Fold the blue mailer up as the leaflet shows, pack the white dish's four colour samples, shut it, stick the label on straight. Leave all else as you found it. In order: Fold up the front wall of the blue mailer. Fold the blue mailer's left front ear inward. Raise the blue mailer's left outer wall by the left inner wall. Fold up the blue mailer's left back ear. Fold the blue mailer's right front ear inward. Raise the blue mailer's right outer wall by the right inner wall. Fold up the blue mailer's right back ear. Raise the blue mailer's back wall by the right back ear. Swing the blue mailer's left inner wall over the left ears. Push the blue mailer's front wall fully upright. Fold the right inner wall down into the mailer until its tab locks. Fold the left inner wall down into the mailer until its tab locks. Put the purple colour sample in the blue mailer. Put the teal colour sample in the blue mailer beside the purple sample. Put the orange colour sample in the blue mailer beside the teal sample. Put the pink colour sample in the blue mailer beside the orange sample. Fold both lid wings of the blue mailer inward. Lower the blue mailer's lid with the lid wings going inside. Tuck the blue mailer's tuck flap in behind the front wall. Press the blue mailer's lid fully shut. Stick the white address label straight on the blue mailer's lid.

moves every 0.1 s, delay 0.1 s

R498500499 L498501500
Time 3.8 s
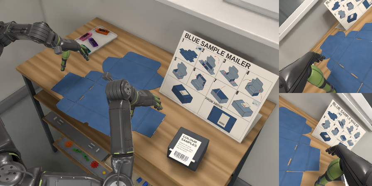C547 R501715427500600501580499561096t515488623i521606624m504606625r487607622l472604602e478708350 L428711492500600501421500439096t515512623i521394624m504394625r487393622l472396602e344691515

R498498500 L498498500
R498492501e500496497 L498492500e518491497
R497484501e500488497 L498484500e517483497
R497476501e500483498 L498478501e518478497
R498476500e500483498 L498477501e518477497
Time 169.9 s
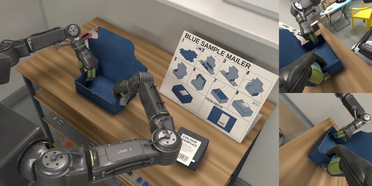C547 R482737461506599514418497558003t514541624i523560625m506559624r490543556l478542551e518688371 L436739495488598485423500564004t512469624i522450621m507450619r491457552l478458551e365691481

L502512502484498510500
L501512501487497507500
hold
hold
Rt503522490i499488496m499490495 L497511499497497499500t507462484i499505498m499503499r499500502
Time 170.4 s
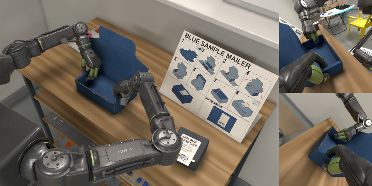C547 R482737461506599514418497558003t514541624i522560624m506559624r490543556l478542551e518688371 L437738496479594475423500564004t511470624i521451620m506451619r491457552l478458551e377690479

Rt501508498i500496499m500496499 L496508498502497494500t502487496i500502499m500501499r500500501
Rt500499500i500501500m500501500 L495505498505497491500t499501500i500499500m500499500e464506507
Rt500497500i499503500m501503500 L495502497507497490500t498504500i500497500m501497500r501500500
Rt500496500i499505500m500505500 L495499497509497489500t498505499i500495500m501495500
R499497498t500478499i500519500m500518500r500498504l501498503 L495494497509498489500t501515499i501478504m501479504r499501502l500502502
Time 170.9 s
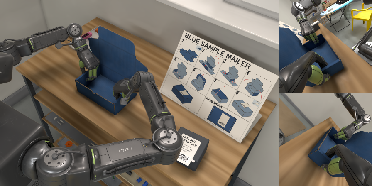C547 R482737461505599513418497557008t514538624i523562625m506561624r490543556l478542551e518688371 L437739496491599487423501563008t512472625i522449621m506449619r491457553l478458551e363691482

R501478497500500501500t501470500i501525501m500524501r500499504l501497504 L495479499506499493500t503516499i502473504m500474505r499502505l500501503
R505459495501501503500t501477500i501517501m500517501r500498507l500499503 L495466501502500497500t503510500i501480503m499480504r499503509l501502506
R512451490501504508500i501505500l500499502e506486485 L493460505498499496500i501492501m499491502r499502507l500501503
R518453485501507513500r500499505l500500502e507489478 L488463508496498494500t501499500m500497501
R524458480502508516500r500500502e508494469 L483465512495497492500t501499500i500499500r500500502l500500502
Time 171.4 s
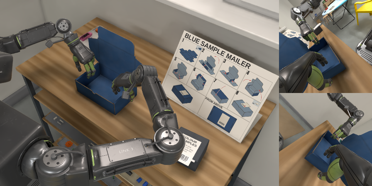C547 R484724459500599514420492559059t515510624i523585626m506584625r490540563l478540555e520683367 L435728497503600495422505562050t514487624i523422625m506422624r490460561l479460556e352688483

R526465478502507516500r500500502l500500502 L480468515495497490500i500499500r500500502
R518479484501504510500i500501500 L477473518495498490500r500500502
Rl501500502 L477476518495498491500r500500502l500500502e486495499
L484487511r500500502
L493495504499499498500
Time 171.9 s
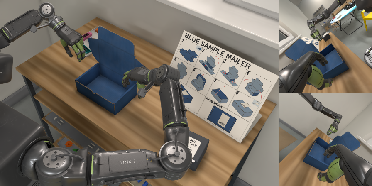C547 R493709451482597518429474566060t515509624i524584625m506584625r490540566l478540558e522682355 L424711506521597486421525556050t515486624i523421625m507421625r490460565l478461559e342685483

Rl500500501
R500499498
Rl500499501
L500499499
hold
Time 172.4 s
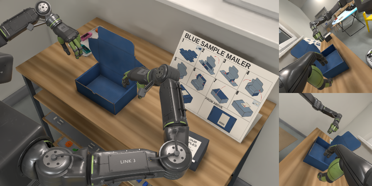C547 R493709451482597518429474566060t515509624i524584625m506584625r490540566l478539559e522682355 L424710506522597486421526556050t515486624i523421625m507421625r490460566l478460560e342685483

R499499499
hold
R499499499500501501500
hold
R499499499500500500500
hold
L499499499 B500501499
R500499500500499500500 L498499498 B500502497
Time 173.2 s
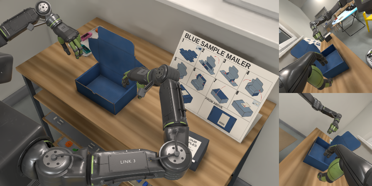C547 R492709451481597518430474566060t515509624i524584625m506584625r490540566l478539560e522682355 L424710506522597486421526556050t515486624i523421625m507421625r490460566l478460560e342685483

L497499498500499500500 B501503496
R499499501500499500500 L497499498 B501504495
R499499501500499500500 L497499498500499500500 B501505494
R499499500500498500500 L497499497500499500500 B501506493
R498498500 L494499495500498500500 B501508491
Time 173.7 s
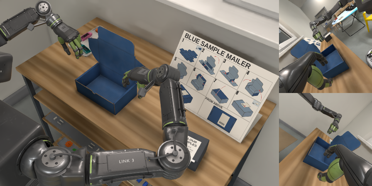C547 R493709451481597518429474566060t515509624i524584625m506584625r490540566l478539560e520682355 L424710506521597486421526556050t515486624i523421625m507421625r490460566l478460560e340686485

R496498501500498499500 L492499496500498499500 B501509489
R494498501500498499500 L490499496500498499500 B502511488
R494498501500497499500 L490500495500498499500 B502512487
R494498502500497499500 L489501495500497499500 B502512486
R492497502500497499500 L486500495500497499500 B502512486
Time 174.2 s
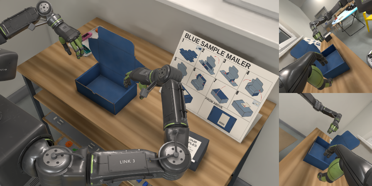C547 R494710451481597517429474566060t515509624i524584625m506584625r490540566l478539560e517682355 L425710506521597486421525556050t515486624i523421625m507421625r490460566l478460560e335686488

R492497500500497499500 L486499493500497499500 B502511486
R495499500500497500500 L490500493500497500500 B502511486
R499500501500497500500 L493501493499497500500 B502511486
R501502503500497500500 L494501494499496500500 B503512485
R498501504500497500500 L492502494500496500500 B503512483
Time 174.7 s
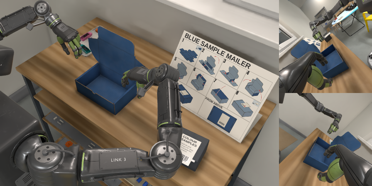C547 R493709451481597518429474566060t515509624i524584625m506584625r490540566l478539560e509682356 L423710506521597486421526556050t515486624i523421625m507421625r490460566l478460560e328687496

R497500503500496500500 L491501494500496499500 B503514482
R497500503500496500500 L490501493500496499500 B502515481
R497500503500496500500 L490501493500496500500 B503516481
R498500503500496500500 L491501493500496500500 B503516480
R499500503500496500500 L491501493499496500500 B503516480
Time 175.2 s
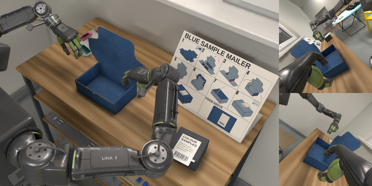C547 R492709451481596518429474565060t515509624i524584625m506584625r490540566l478539560e504682357 L423710506522597487421525555050t515486624i523421625m507421625r490460566l478460560e324687502

R499500504500496500500 L491502494499496500500 B503516480
R498500503500496499500 L490501493500496499500 B503517479
R498500504499496499500 L490501493500496499500 B503518478
R498500504499495500500 L489501493500495500500 B503518479
R498500504500495500500 L490501493500495500500e503497501 B503517479
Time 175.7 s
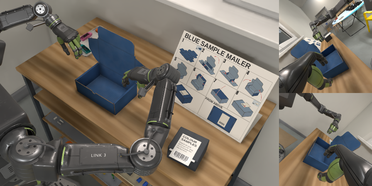C547 R493709451481597517429474565060t515509624i524584625m506584625r490540566l478539560e494682361 L423710506522597487421525555050t515486624i523421625m507421625r490460566l478460560e320686514

R497501504500496500500 L490501493499496499500 B503517479
R498501503500496500500 L491501493499496499500 B503517479
R498501503500496500500 L490502493500496500500 B503517479
R498499504500496499500 L489501494500496500500 B503517479
R498500503500496499500 L490501493500496500500 B504517479
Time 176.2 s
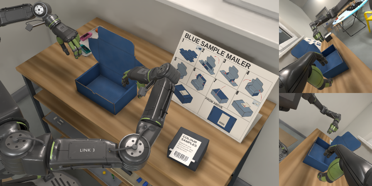C547 R492709452480596518429474565060t515509624i524584625m506584625r490540566l478539560e488682363 L423710506522597487420526555050t515486624i523421625m507421625r490460566l478460560e318684522

R497500503500496500500 L490502494500496500500 B503516480
R498501503499496500500 L491502494500496500500 B503516480
R497500503499496500500 L489501493499496500500 B503516480
R494498503500496499500 L486500495499496499500 B502517479
R491498505500496499500 L486501497500496499500 B501516481
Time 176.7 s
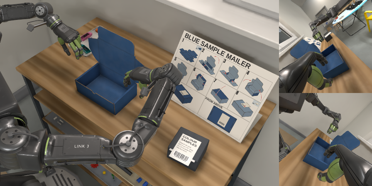C547 R494709451480596517429474565060t515509624i524584625m506584625r490540566l478539560e482681367 L425710505521597487420525555050t515486624i523421625m507421625r490460566l478460560e317682531

R494499504500496499500 L488501496500496499500 B502515483
R499501503500497500500 L493502496499497500500 B503513485
R504503502500497500500 L497502496499497500500 B503512485
R503504501499497500500 L498502495500497500500 B503511485
R499501500500497500500 L494501494500497500500 B503511485
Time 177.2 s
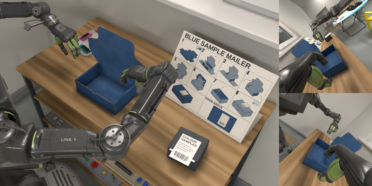C547 R492709453481597518428474564060t515509624i524584625m506584625r490540566l478539560e476681372 L422710506522597486420526554050t515486624i523421625m507421625r490460566l478460560e317681540

R495498497501497500500 L490499492 B502512485
R493497495501498499500 L489497490501498499500 B501512486
R491498494501497499500 L490497490501498499500 B500511488
R483498497501493498500 L492498491501498500500 B501508490
R477498502501490498500 L495499494500498500500 B501506492
